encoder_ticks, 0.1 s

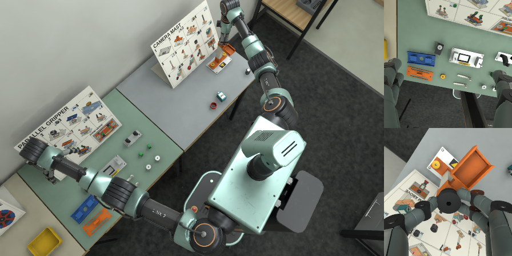R joints 39 50 50 37 -100 -153, 495 -653 217, 0 1 -100, -55 84 1, 24, tips 0 -21 144, 12 20 146, -12 20 146. L joints 71 8 33 3 -105 83, 695 318 306, 0 0 -100, 0 -100 0, 126, tips 0 75 145, 12 -74 147, -12 -74 147. Torso joints 835. Base. Camera 156 247 1434, 16 -30 -94, -84 -54 3
2496,2614,2623,2471,912,309,24,0,-21,144,12,20,146,-12,20,146,2859,2136,2429,2077,856,2995,126,0,75,145,12,-74,147,-12,-74,147,835,0,0,2048

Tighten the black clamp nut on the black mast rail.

2496,2615,2623,2472,913,598,8,0,6,131,12,-1,138,-12,-1,138,2858,2136,2430,2077,855,2995,126,0,75,145,12,-74,147,-12,-74,147,835,0,0,2048
